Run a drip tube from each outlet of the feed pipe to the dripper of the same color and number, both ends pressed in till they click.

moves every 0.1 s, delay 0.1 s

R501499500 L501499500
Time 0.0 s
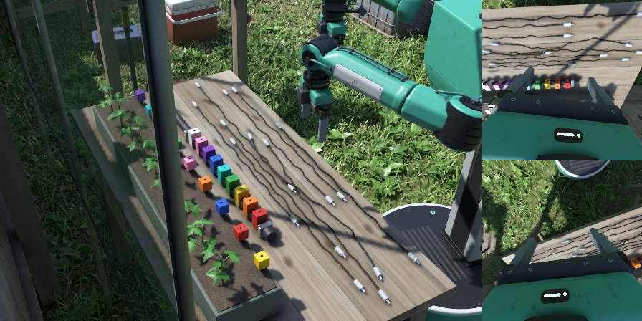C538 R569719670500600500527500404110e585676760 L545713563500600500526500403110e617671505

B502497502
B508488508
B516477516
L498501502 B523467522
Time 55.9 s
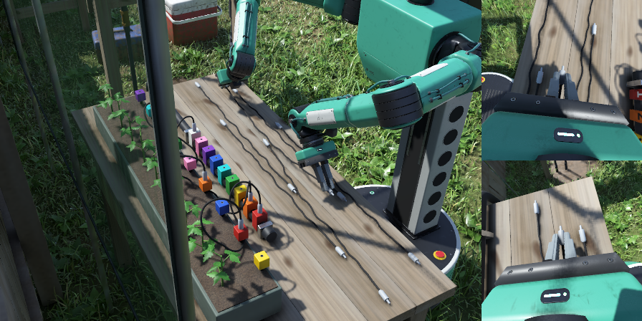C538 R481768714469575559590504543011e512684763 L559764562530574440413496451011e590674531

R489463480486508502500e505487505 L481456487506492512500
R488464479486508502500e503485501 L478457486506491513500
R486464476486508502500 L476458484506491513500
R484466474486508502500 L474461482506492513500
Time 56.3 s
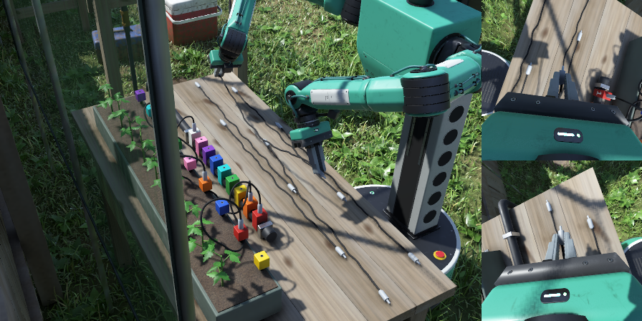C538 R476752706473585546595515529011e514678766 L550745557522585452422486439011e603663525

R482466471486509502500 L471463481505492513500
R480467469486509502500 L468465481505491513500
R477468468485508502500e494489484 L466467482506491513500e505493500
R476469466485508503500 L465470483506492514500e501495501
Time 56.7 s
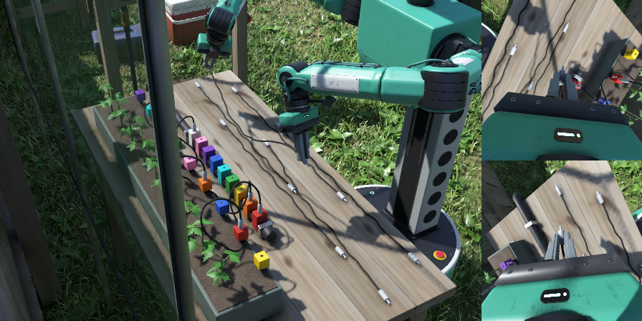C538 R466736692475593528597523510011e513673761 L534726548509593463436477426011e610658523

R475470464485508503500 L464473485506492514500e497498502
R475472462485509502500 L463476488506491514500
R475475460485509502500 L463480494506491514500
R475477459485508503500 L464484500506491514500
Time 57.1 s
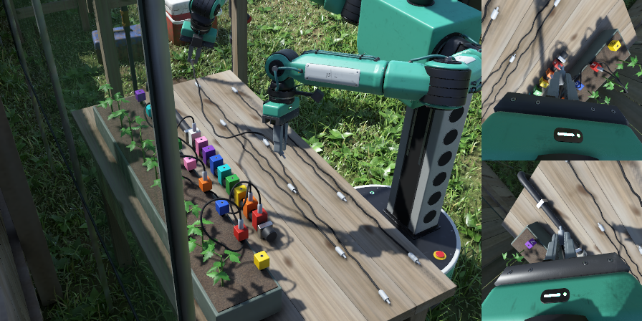C538 R455725678475596512596526494011e510670754 L520716543496596472450474417011e609658523

R477478457485508503500 L466488508506491514500
R479480454485509502500e491496468 L467492515506492514500e486503508
R483483452485509502500 L469496522506492515500e486503508
R488485449485509503500 L472501527506491514500e486505508
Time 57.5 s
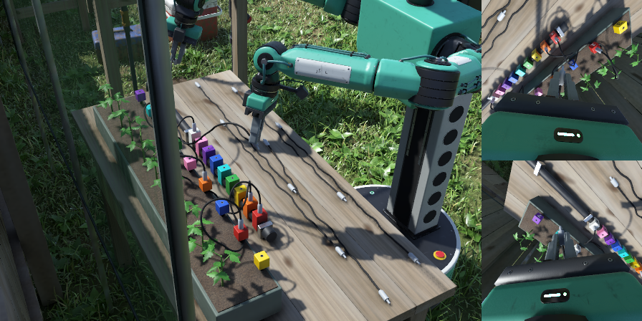C538 R443716659472596494593526475011e506669742 L504711546480596480467474409011e604659526

R494490447485509503500 L477506531506491514500
R500493446485508503500 L483510534506492514500
R506497446485508503500e495505472 L490515533507492514500
R510501447485509503500e497505476 L497519531507491514500
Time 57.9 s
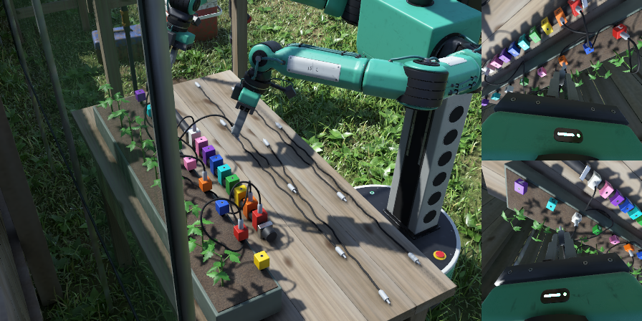C538 R439711636467592477588521457011e503669729 L493714560462591485485478404011e599661529

R514506448485509503500e497508477 L504525527506491513500
R516511451485508502500e497510478 L509529523506492513500
R516517455486508502500 L510537519506492513500
R514523461486508502500 L508544514506492513500e500527492
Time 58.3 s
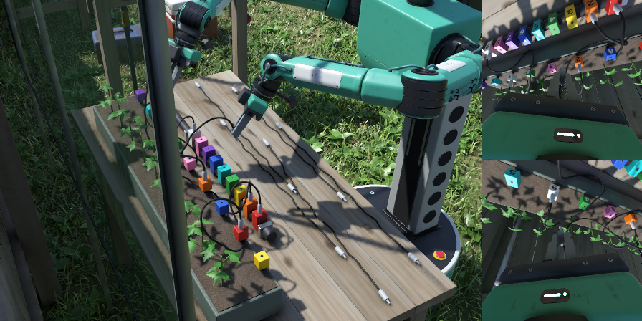C538 R444714613459583463580513441011e501671719 L493725572446583488502486401011e600666526

R511530470486507502500 L501547507506492512500
R507534479487507502500 L495547501506492511500
R504534488491505501500 L492539498504494508500
R503529495495503501500 L492529496502497505500e495524501
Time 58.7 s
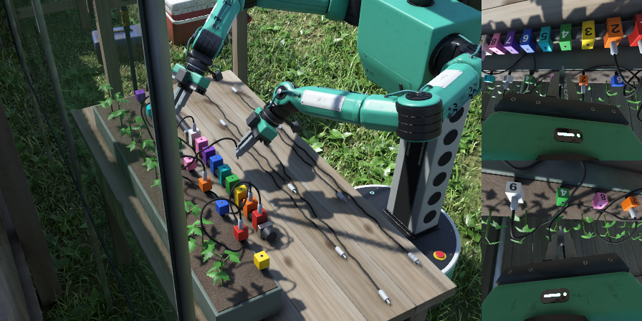C538 R448729598451572451571502430011e499682714 L494748575433573488517499401011e599684523

R502520499e499511496 L494518496e495513503
R502513500 L496511498e495507503
R502506501 L499504498e497503502
Le500503500
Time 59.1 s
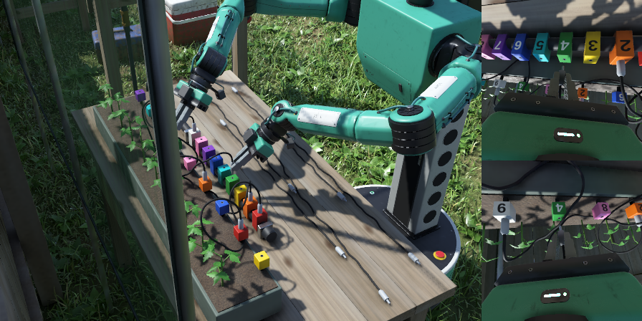C538 R448737597449570450570500429011e499685713 L491755574431571487518500402011e597688524

R500499501 L501499500
hold
hold
hold
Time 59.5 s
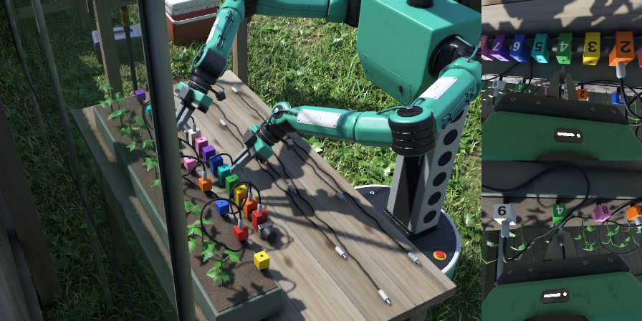C538 R448737597449571450570500429011e499686713 L491755574431571487518500402011e597688524

R501500501 L501499501
R501500502 L501499502
hold
hold
hold
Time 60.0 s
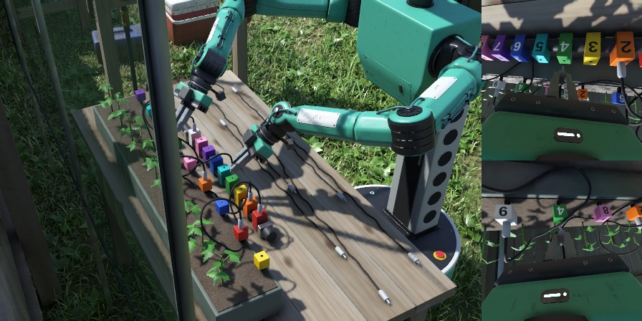C538 R448738597449571450570500429011e499686714 L491755574431571487518500402011e597688524

R499498498
R497498495
R497501495
R497505496
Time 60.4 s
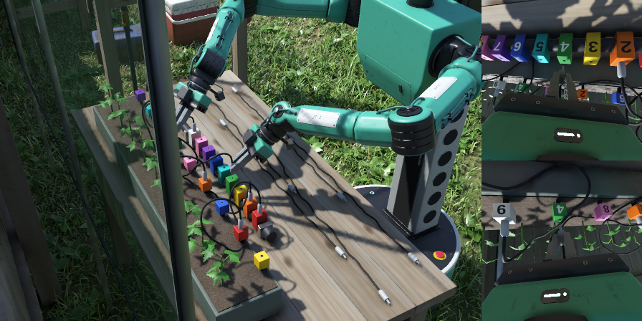C538 R447737596449571450570500429011e499686712 L491755574431571487518500402011e597688524

R498505498
R501504499
R504501502
R506500504
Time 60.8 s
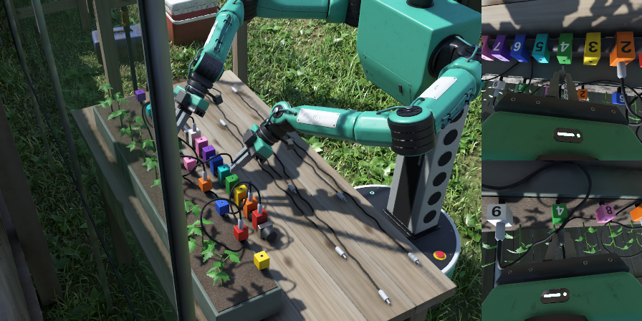C538 R446740595449571451570500429011e499687711 L491755574431571487518500402011e597688524

R506499506
R506499505e500498503
R504498503
hold
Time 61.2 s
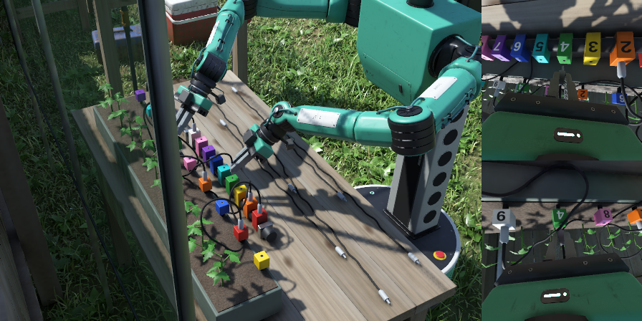C538 R448740597449571450570500429011e499687713 L491755574431571487518500402011e597688524

hold
hold
R499499499498500495500
R498499497497500491500
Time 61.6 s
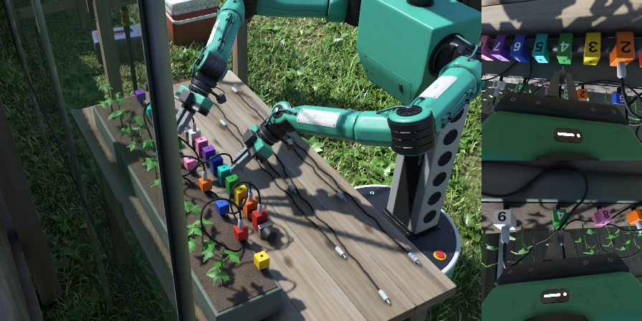C538 R448740597449571450570500429011e499687713 L491755574431571487518500402011e597688524

R497499497497500489500
R497499497497500490500
hold
hold
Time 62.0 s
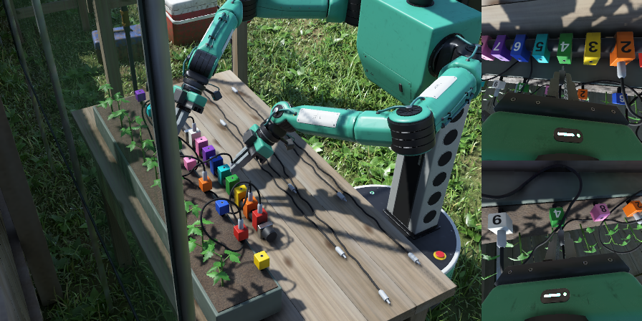C538 R447740596460575447569487429011e499688712 L491755574431571487518500402011e597688524

R501498500500499500500 L501498500
R501499501
hold
R501499501499501500500
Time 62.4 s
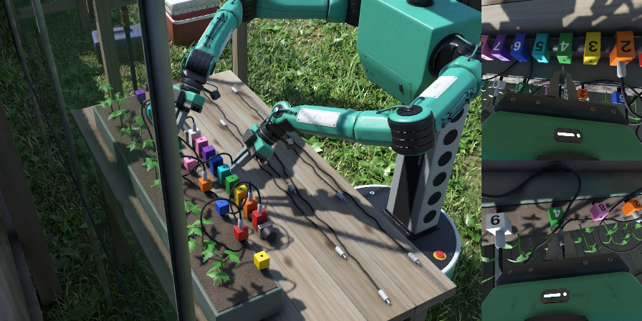C538 R446740596462575446570485430011e499689712 L491755574431571487518500402011e597688524

R501499501495501499500
R501500503490501499500
R501501505487501500500
R502500505488501500500e500511515
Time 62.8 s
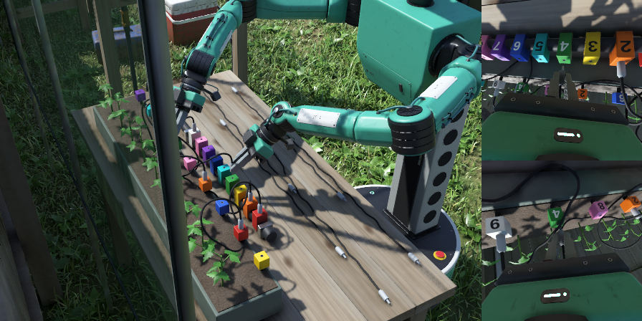C538 R446740596461571441568479430011e499691715 L491755574431571487518500402011e597688524

R502499504493500500500
R503500503
R503500502
R503499503500500500500
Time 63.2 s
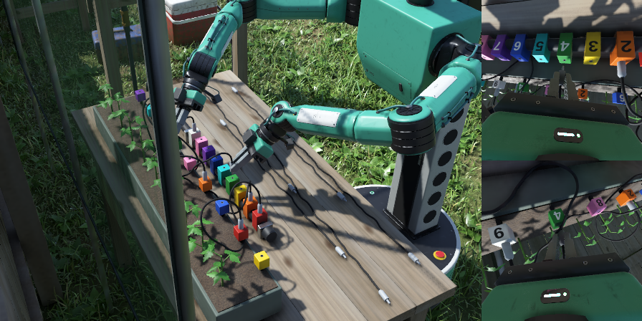C538 R447741598461564434568472433011e499694721 L491755574431571487518500402011e597688524

R502500503
R501500501
hold
hold
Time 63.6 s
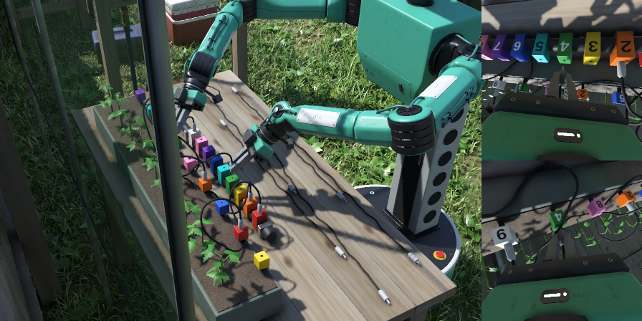C538 R447741598461564434568471433011e499694722 L490755574431571487518500402011e597688524

hold
R502499499504500503500 L501502500
R503499498509500507500 L502505500500500501500
R503500498511500508500 L502506500
R503500498511500507500 L501505500
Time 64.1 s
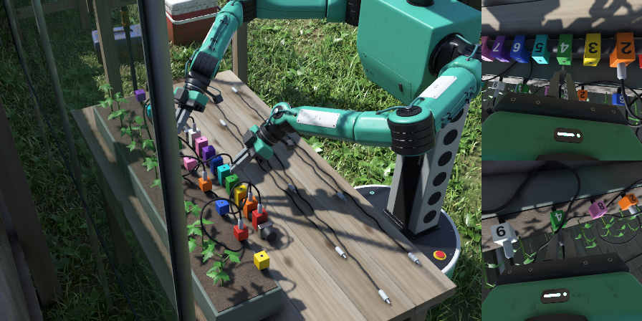C538 R448741598458566438569479431011e499692720 L491757574430571487518500402011e597689524

R503501498510500507500 L500504500
R503502498509500506500 L501504500
R502504499506500503500 L501505501
R501506500503500500500e500499491 L501505500500500499500
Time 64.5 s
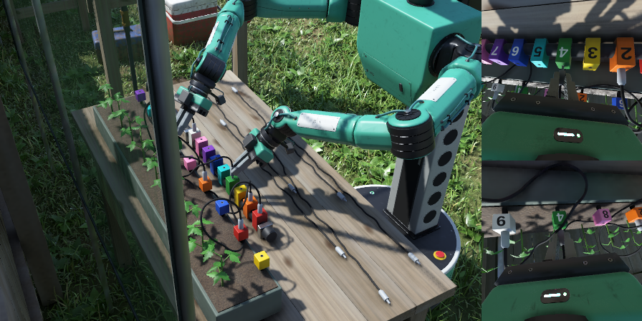C538 R448741597450570449570498429011e499689714 L491759574430571487518500402011e597691524

hold
hold
hold
hold
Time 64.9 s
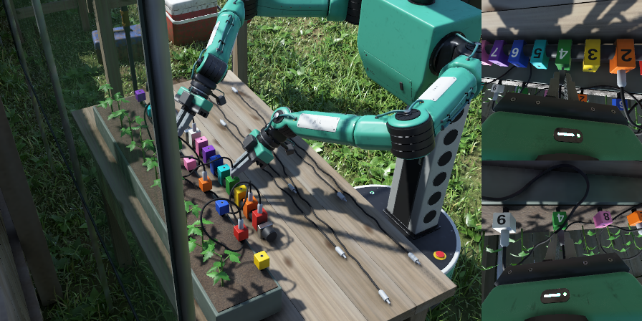C538 R448742597450571450570500429011e499688713 L491760574430570487518500402011e597691524

R501506500501500499500 L501505500
R501509500501500498500 L501509500500500498500
R500516500502500497500 L500515500500500496500
R500523500504500496500 L500522500501500495500
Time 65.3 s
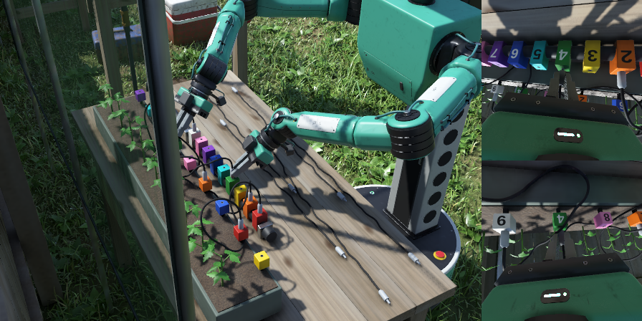C538 R448742597450571450570500429011e499688712 L491760574430571487518500402011e597691524

R500526500 L500524500501500495500
R500526500 L500523500
R500525500 L500525500
L500524500
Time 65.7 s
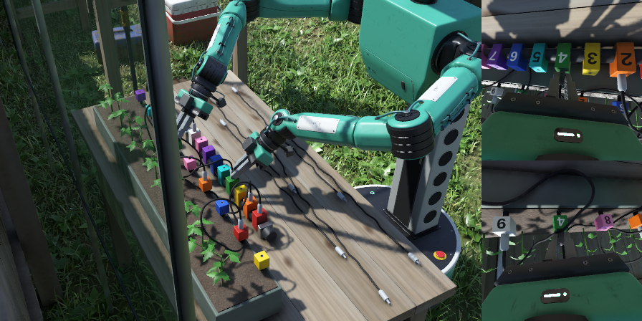C538 R448744597450571451570500429011e499690711 L491762574431571487518500402011e596693525

R500518500503499496500 L500517500502500496500
R501510500502499498500 L501510500501500497500
R501503500501500499500e500498500 L501503500500500499500e499496499
R501498501500500500500e500496500 L501497501500500500500
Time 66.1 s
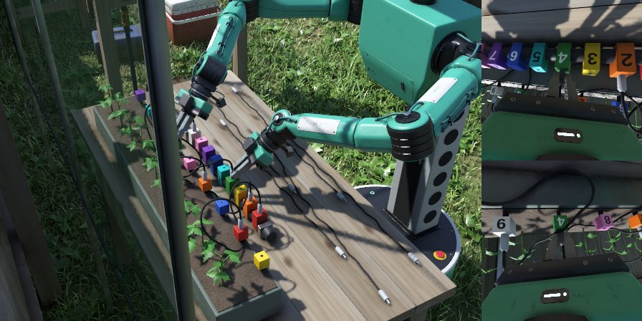C538 R448744597450571450570500429011e499690712 L491762574430570487518500402011e596694524

R501497501e500497500 L501496501
hold
hold
hold
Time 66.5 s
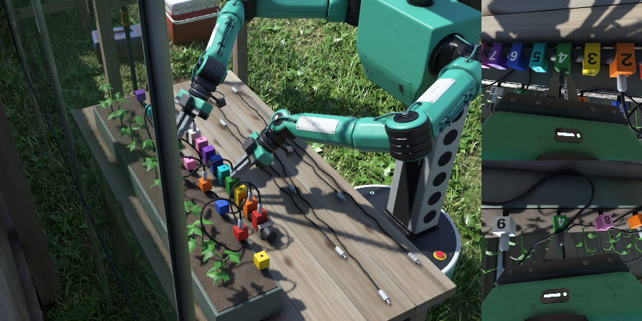C538 R448744597450571451570500429011e499688713 L491762574431571487518500402011e597692524

L502498501
hold
L502498501500500500500
hold
R501497501499500501510 L502498501500500500510
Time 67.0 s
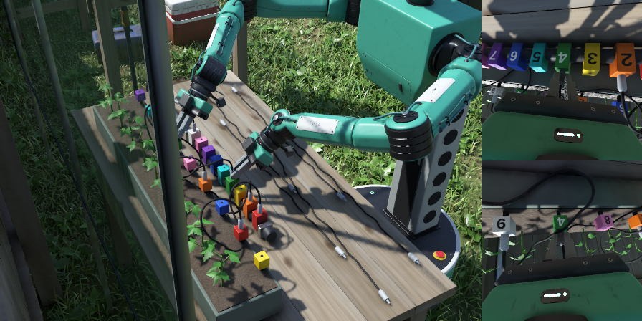C538 R448744597450571451570500429011e499688713 L491762574431571487518500402011e597692524

R501497501499500501508 L502498501500500500508
hold
L501501500
R502501500 L501501500
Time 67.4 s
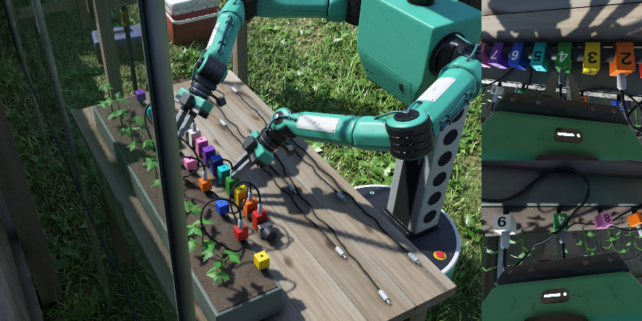C538 R448743597450570450570500429019e499688713 L491761574431571487518500402019e597691524

R507498506 L508495501500500501500
R514495514 L519488503
R521491519504498499500 L527478503498503497500
R525489522509495498500 L532471501495506492500e514469493
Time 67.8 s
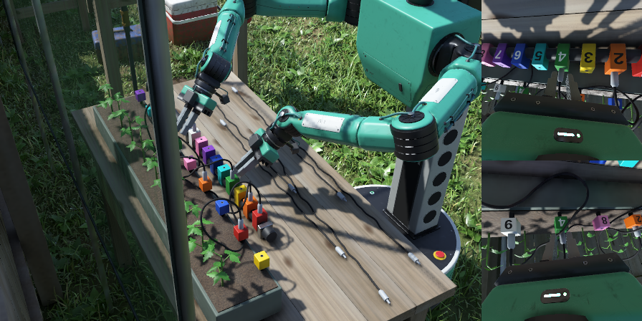C538 R454741602451572451571501430019e499687719 L498756575431572488517499401019e601688521

R528489522512493498500 L534469495494508489500e518462493
R530490520514492497500 L534472490494509486500
R532492519516491497500e502481500 L535477484493510485500
R535494518516491497500e503479500 L536482479493510486500
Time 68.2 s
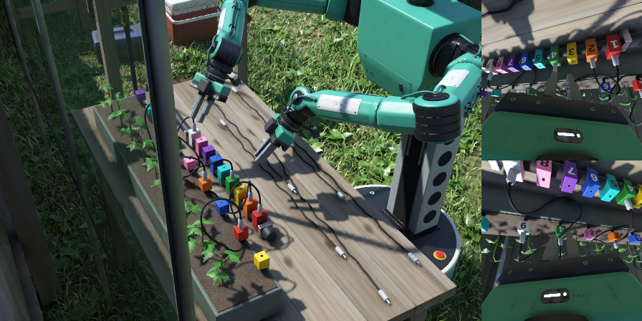C538 R466737611459583461579511440019e500679723 L512744570444582488502487401019e610672517

R536496517515492497500 L536487475493510486500
R536498516516492497500 L536491473493510485500
R534500514516491497500 L534495470492509485500e522489494
R532502512516491497500 L533499469492509486500e521491495
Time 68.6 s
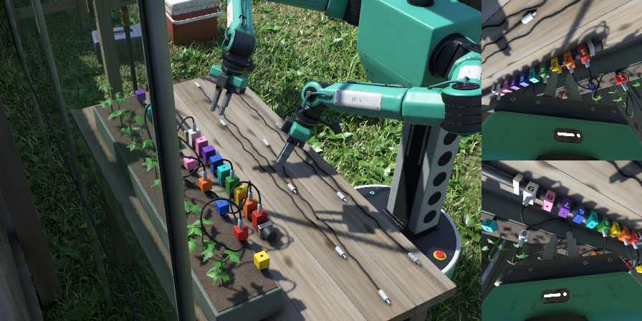C538 R480736617466591475586519452019e501673723 L525740560458590486486478403019e620667514

R531503510516491497500 L532500468493510486500e519494496
R530503509515491497500 L532502467493510485500
R528504508515491497500 L531503467493509485500
R526506508516492497500 L529504467492509486500
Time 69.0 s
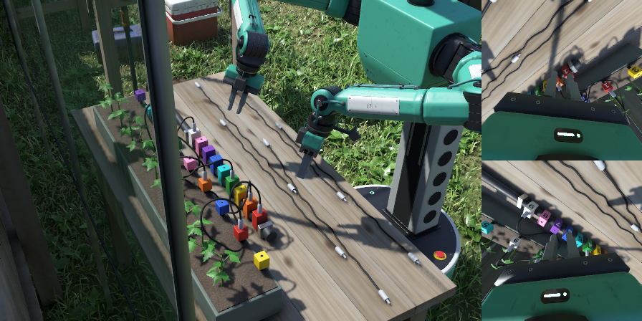C538 R493737621473596492592524470019e502669717 L539741545475595480466473410019e630664511

R524507506515492497500 L528504467492510486500e513499497
R523507505515492497500 L528505466493510486500e512498498
R522508504515492498500 L527506466493509486500e510499498
R521509503515491498500 L527506466492509486500e508506497
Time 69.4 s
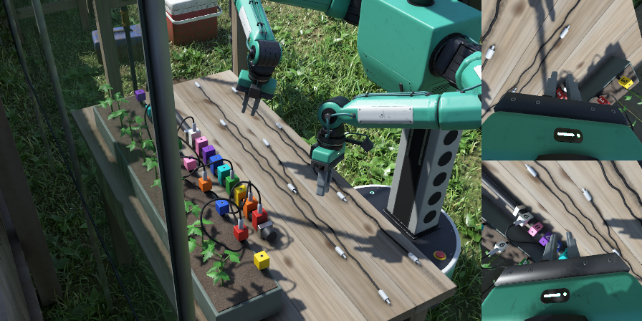C538 R505741623477596514596525490019e503667704 L552744527494595471445472421019e639664509

R520510503515491497500 L526507467492509486500e508514495
R519511504515492497500 L526509466492509486500
R518513504515492497500e506503470 L525509466492510486500e510514495
R517514503515491497500 L525510467492510486500e509516495
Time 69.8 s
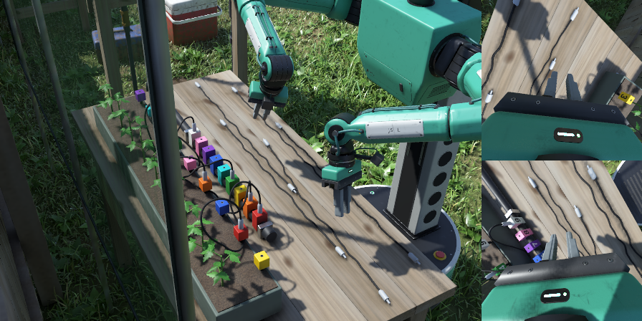C538 R512746624478593531598521506019e504668695 L562747513507592461431476432019e643668508

R516515503515491498500 L524512468493509487500e505513497
R514517503515492498500 L523514468493509487500e505515497
R513521504515492497500 L522517469492510486500e503516497
R511523504515492497500 L521520470492510486500e502517497
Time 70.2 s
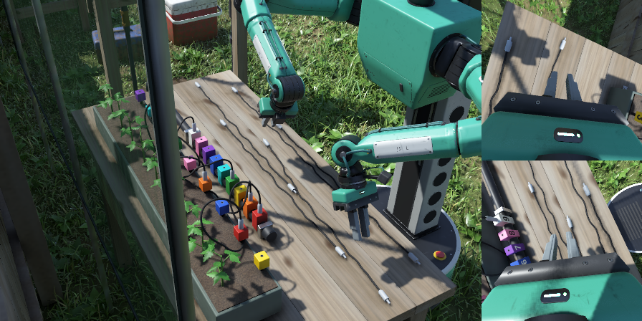C538 R518753625477584549596513523019e507671682 L572754498518584449418485445019e647675506

R509527506514492498500 L518524473492509486500e499520497
R506530507514491498500 L516528475492509487500e495520498
R503528507511493498500 L511527482494507490500e493520499
R501524507506496499500 L507523489497504494500e495518499
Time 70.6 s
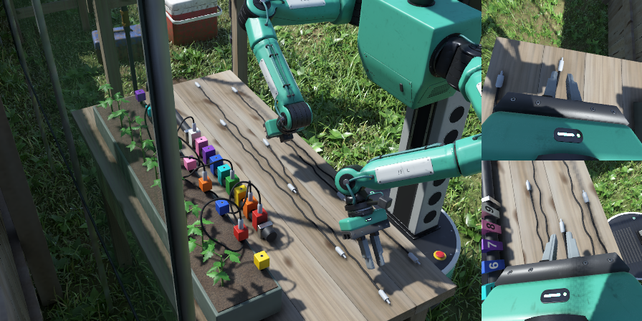C538 R522767627473572564592501538019e511682668 L580767485527572436409498460019e647685504

R500514505502499500500 L503513496498502498500
hold
R500500501 L501499502
L501498501500500500500
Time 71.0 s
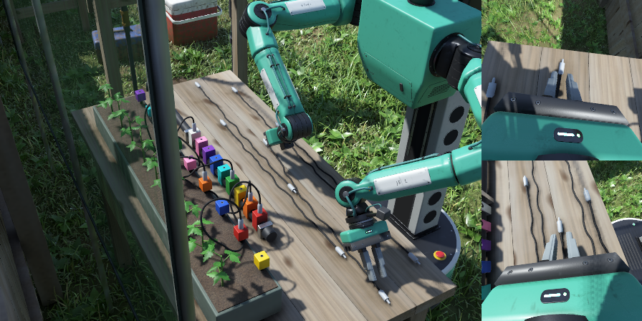C538 R522771628472571565592500539019e511684667 L580771484527571435408499461019e647688504

hold
hold
L500498502
hold
hold
